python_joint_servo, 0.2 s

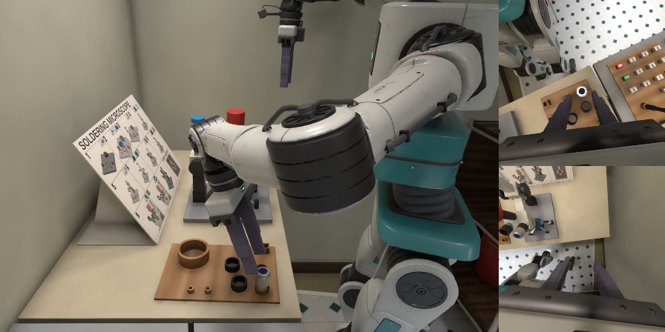R joints 136 55 -124 115 -65 85 47, 389 -259 318, 0 1 -100, 8 -100 -1, 58. L joints 69 65 -90 112 -90 88 -131, 304 306 85, -34 -1 -94, -5 100 0, 48. Torso joints 396. Base. Camera 164 805 535, 27 -86 -43, -95 -32 3
right.servo_j([2.379, 0.960, -2.157, 2.016, -1.129, 1.488, 0.827])
right.gripper.move(0.058)
left.servo_j([1.206, 1.141, -1.577, 1.960, -1.577, 1.542, -2.279])
left.gripper.move(0.048)
torso.move(0.396)
base.move(0.000, 0.000, 0.000)

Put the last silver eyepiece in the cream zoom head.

left.servo_j([1.180, 1.140, -1.588, 1.958, -1.600, 1.515, -2.280])
